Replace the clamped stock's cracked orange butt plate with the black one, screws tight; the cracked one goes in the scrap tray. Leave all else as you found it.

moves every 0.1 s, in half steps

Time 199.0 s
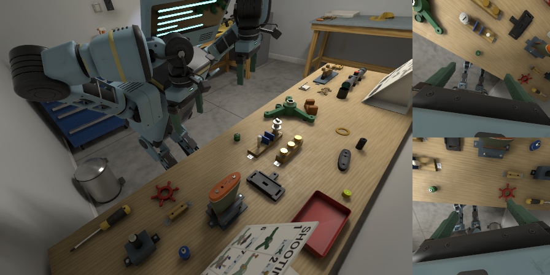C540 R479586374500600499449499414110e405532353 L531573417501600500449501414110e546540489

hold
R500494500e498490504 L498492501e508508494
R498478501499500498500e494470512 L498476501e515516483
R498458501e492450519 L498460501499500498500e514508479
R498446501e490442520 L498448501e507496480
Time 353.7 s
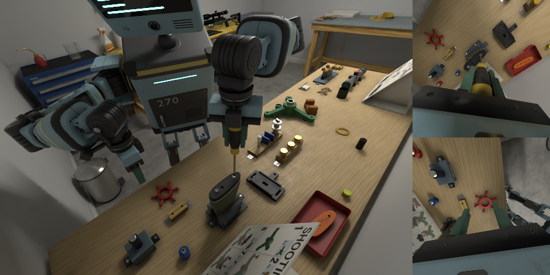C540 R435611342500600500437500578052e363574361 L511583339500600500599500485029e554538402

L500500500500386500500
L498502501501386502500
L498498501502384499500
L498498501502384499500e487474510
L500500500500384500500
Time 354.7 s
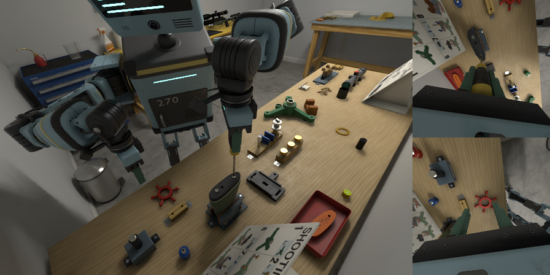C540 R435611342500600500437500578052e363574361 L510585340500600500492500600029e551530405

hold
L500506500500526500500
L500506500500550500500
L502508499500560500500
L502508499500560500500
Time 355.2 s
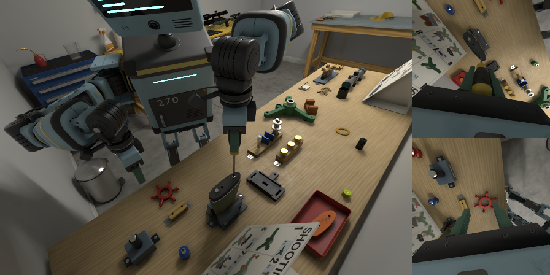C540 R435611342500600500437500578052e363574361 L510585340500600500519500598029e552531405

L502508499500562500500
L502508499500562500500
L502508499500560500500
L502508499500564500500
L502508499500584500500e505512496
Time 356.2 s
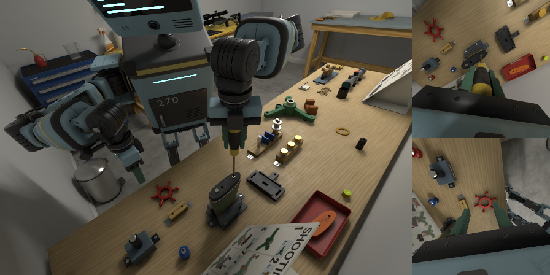C540 R435611342500600500437500578052e363574361 L510585339500600500598500481029e555538402

L503508498498616501500e509520495
L502508499498616501500e509516498
L502508499497618500500
L500508497499614498500
L500508497500590500500
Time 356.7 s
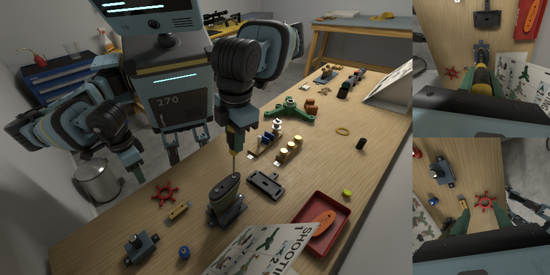C540 R435611342500600500437500578052e363574361 L510585339500600500534500406029e556542400

L502508499500562500500
L502500499500494500500
hold
hold
L500500500
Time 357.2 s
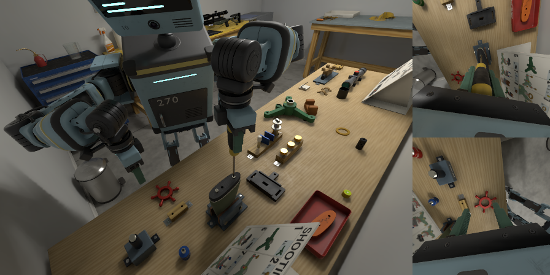C540 R435611342500600500437500578052e363574361 L510585339500600501524501403029e555543400

hold
hold
L500500500500504500500
L500498500500506500500
L500494500
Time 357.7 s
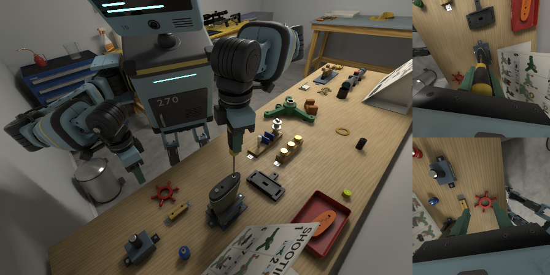C540 R435611342500600500437500578052e363574361 L510585339500600500522500402029e555543400

L500488500
L498486501
L497490500498496501500
L492494493500458500500
L487496487500412500500
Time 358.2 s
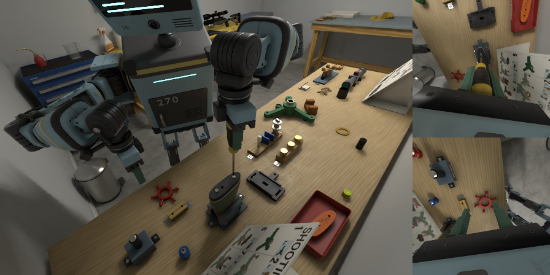C540 R435611342500600500437500578052e363574361 L510582339500600500533500406029e554542400

L481498485502390499500
L481500485500384500500e474482495
L482498486500384500500e474482495
L483498485500384500500e472482496
L483500485500384500500
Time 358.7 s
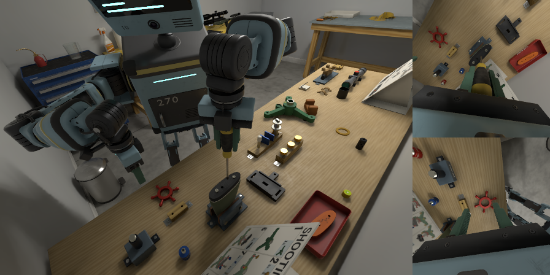C540 R435611342500600500437500578052e363574361 L505582335500600500598500482029e547538398

L482498483500384500500
R500500500 L482498486502386499500
L482500486502384499500
L481500485500384500500
L481500485500384500500
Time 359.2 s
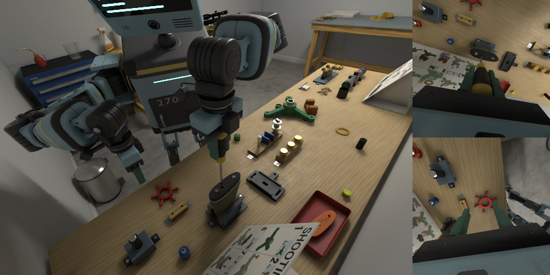C540 R435611342500600500437500578052e363574361 L500582331500600500563500578029e539535397

L481500485501384502500
L482500486501390502500
L488504491500428500500
L495510496500470500500
L500512500
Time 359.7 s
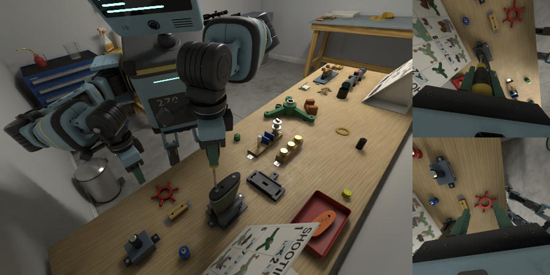C540 R435611342500600500437500578052e363574361 L496583328500600500492500600029e533535395

L502510499
L500510500
hold
hold
hold
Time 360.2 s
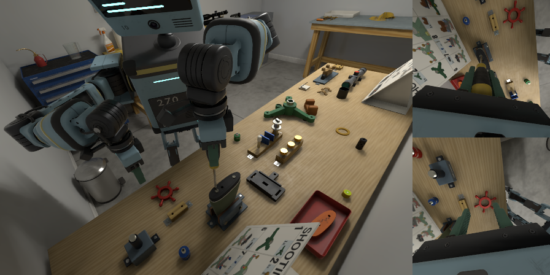C540 R435611342500600500437500578052e363574361 L496583328500600500491500600029e533535395

L502502499
L502496499
L503496500
L504498502
L504506502
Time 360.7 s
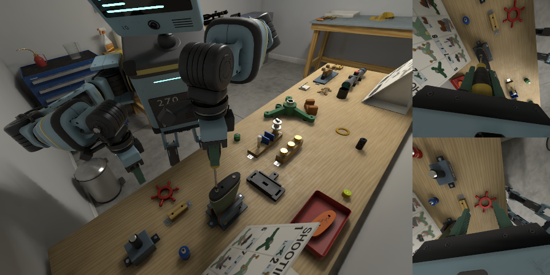C540 R435611342500600500437500578052e363574361 L497583328500600500491500600029e533535396

L503510500
L502508499
hold
hold
L500504500500548497500e497502500
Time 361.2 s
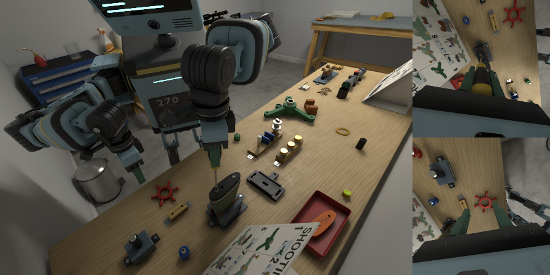C540 R435611342500600500437500578052e363574361 L497583328499600500495500600029e534535396

L497504500500596497500
L499506498499614498500
L500506500500614500500
L503504500500616500500
L500504500500616500500
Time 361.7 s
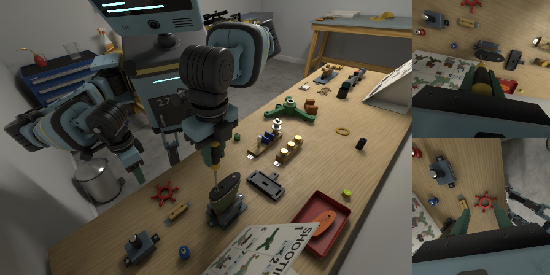C540 R435611342500600500437500578052e363574361 L497584328500600500584500554029e535538394

L500504500500618500500
L500504500500616500500
L502504499500616500500e502508499
L502504499500616500500
L500504500499616498500
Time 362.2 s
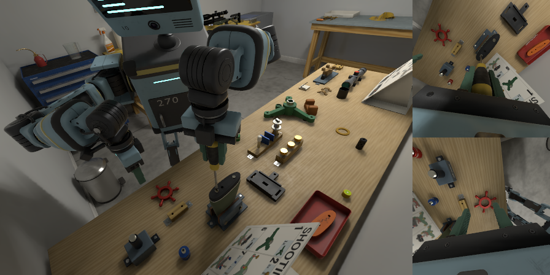C540 R435611342500600500437500578052e363574361 L497584327500600500588500452029e535541393

L500504500499618498500
L502504499500616500500
L502504499500616500500
L502504499498616501500
L502504499498616501500
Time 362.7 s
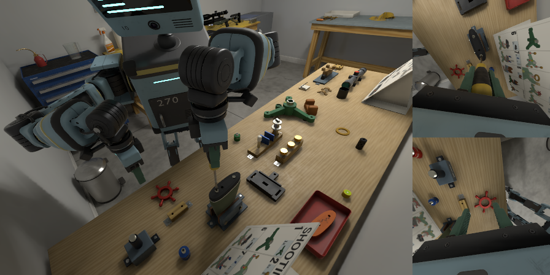C540 R435611342500600500437500578052e363574361 L497584328500600500500500400029e536544392

L502504499500616500500
L500504500499616498500e500506497
L500504500499616498500
L500504500500616500500
L500504500500616500500
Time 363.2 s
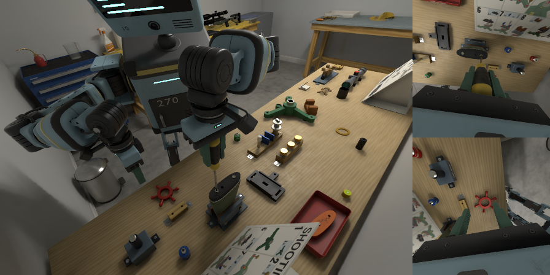C540 R435611342500600500437500578052e363575361 L497584328500600500412500452029e536546392

L500504500500608500500
L500498500500568500500
L500490500500518500500
L500490500500458500500e494484502
L500494500500410500500
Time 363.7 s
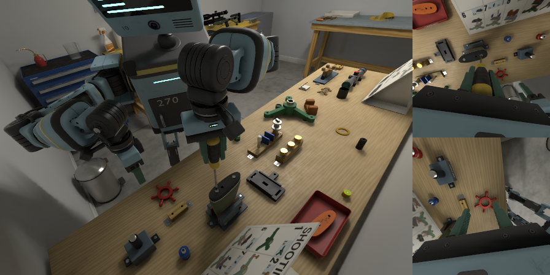C540 R435611342500600500437500578052e363574361 L497582327500600500405500468029e536546392

L500498500500388500500
L502502499503386500500
L502498499501386502500
L500500500500384500500
L500500500500384500500
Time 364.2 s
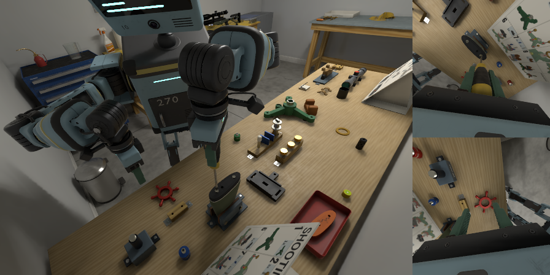C540 R435611342500600500437500578052e363574361 L497583327500600500482500402029e536544392

L500498500502384499500
L501498502502386499500
L501500502500384500500
Re502500499 L500500500500384500500e499486506
L500500500501384502500
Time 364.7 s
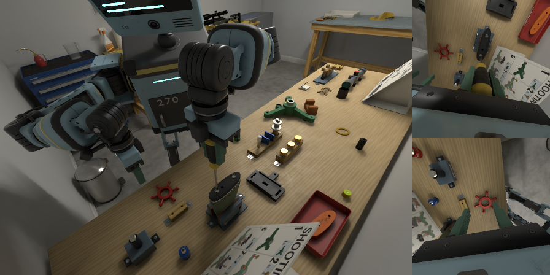C540 R435611342500600500437500578052e363574361 L497582327500600500578500437029e535542393

L500498500501384502500
L500498500502386499500
L500500500502386499500
L498500501502384499500
L500500503500384500500
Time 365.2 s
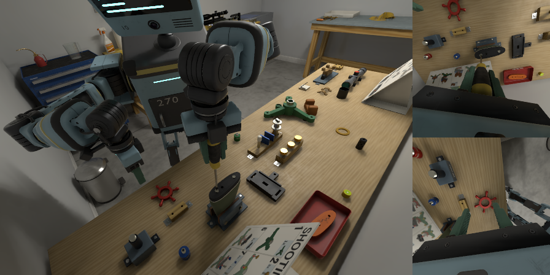C540 R435611342500600500437500578052e363574361 L497582328500600500593500538029e535539394

L498500501500384500500e496482508
L500498500500384500500
L498500501503386500500
L498506501503386500500
L500512500502392499500
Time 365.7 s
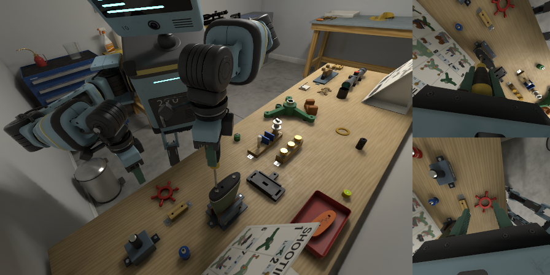C540 R435611342500600500437500578052e363574361 L497583328500600500512500599029e533536395

L500508500500432500500
L500504500500474500500
L500504500
hold
L500502500501510502500
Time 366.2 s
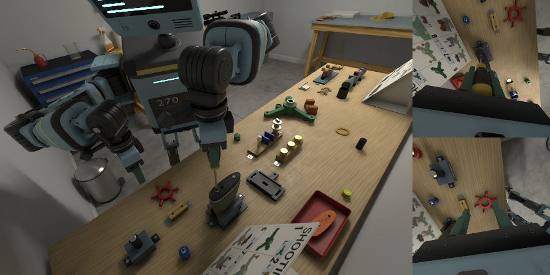C540 R435611342500600500437500578052e363574361 L497584328500600500492500600029e533535396

L500504500500548500500
L500504500500592500500
L500504500500612500500
L503504500500616500500
L503504500500618500500
